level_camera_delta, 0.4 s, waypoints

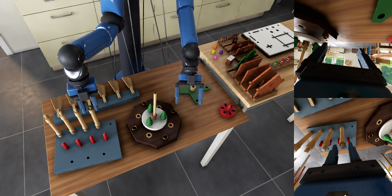R -222 608 420, 5 98 -17, 95 0 30, 34. L 184 707 523, -4 64 -77, 100 1 -5, 94. Base. Camera 1512, -1 79 61, 100 1 0

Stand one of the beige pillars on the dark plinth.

R500500500501500499466 L500500500 B500500500
